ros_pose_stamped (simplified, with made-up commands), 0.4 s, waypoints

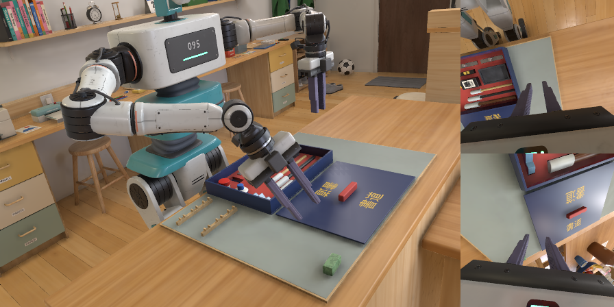R 599 -168 78, 39 28 -88, 37 82 43, 44. L 394 268 146, 0 0 -100, 7 100 0, 28. Base. Camera 1000 -792 554, -64 66 -41, 75 65 -14
right_pose: {position: {x: 0.5994, y: -0.1681, z: 0.0783}, orientation: {x: 0.230, y: 0.941, z: 0.190, w: 0.161}}
right_gripper: {position: 0.0437}
left_pose: {position: {x: 0.3943, y: 0.2679, z: 0.1456}, orientation: {x: -0.037, y: -0.999, z: -0.002, w: 0.000}}
left_gripper: {position: 0.0279}
base: {forward: 0.0000, left: 0.0000, turn_left: 0.000}

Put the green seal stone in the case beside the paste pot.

right_pose: {position: {x: 0.6743, y: -0.2150, z: 0.0670}, orientation: {x: 0.066, y: 0.960, z: 0.086, w: 0.259}}
base: {forward: 0.0000, left: -0.0001, turn_left: 0.000}
